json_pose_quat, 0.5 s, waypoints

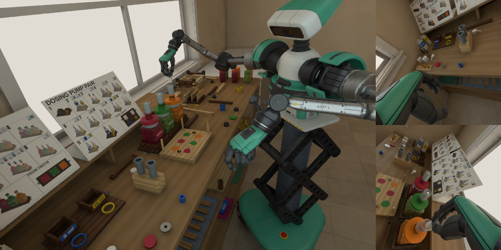R 525 -425 320, -1 0 -100, 91 41 -1, 2, tips 14 38 125, 24 54 126, 6 57 125, -10 42 58, -22 41 53. L 465 315 206, -1 0 -100, -100 1 1, 38, tips 15 -20 125, 24 -73 125, 7 -73 126, -10 -40 66, -21 -39 60. Base. Camera 735 817 670, -19 -85 -48, -96 27 -10
{"right": {"position": [0.525, -0.425, 0.320], "rotation": [0.004, -0.543, -0.840, 0.003], "gripper": 0.002, "thumb": [0.014, 0.038, 0.125], "index": [0.024, 0.054, 0.126], "middle": [0.006, 0.057, 0.125], "ring": [-0.010, 0.042, 0.058], "little": [-0.022, 0.041, 0.053]}, "left": {"position": [0.465, 0.315, 0.206], "rotation": [0.005, 0.705, -0.709, -0.002], "gripper": 0.038, "thumb": [0.015, -0.020, 0.125], "index": [0.024, -0.073, 0.125], "middle": [0.007, -0.073, 0.126], "ring": [-0.010, -0.040, 0.066], "little": [-0.021, -0.039, 0.060]}, "base": [0.000, 0.000, 0.000]}

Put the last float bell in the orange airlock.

{"right": {"position": [0.536, -0.423, 0.320], "rotation": [-0.001, -0.543, -0.840, 0.003], "gripper": 0.000, "thumb": [0.016, 0.048, 0.122], "index": [0.023, 0.049, 0.124], "middle": [0.006, 0.053, 0.123], "little": [-0.021, 0.041, 0.054]}, "left": {"position": [0.464, 0.315, 0.206], "index": [0.024, -0.074, 0.126], "middle": [0.007, -0.073, 0.125]}}
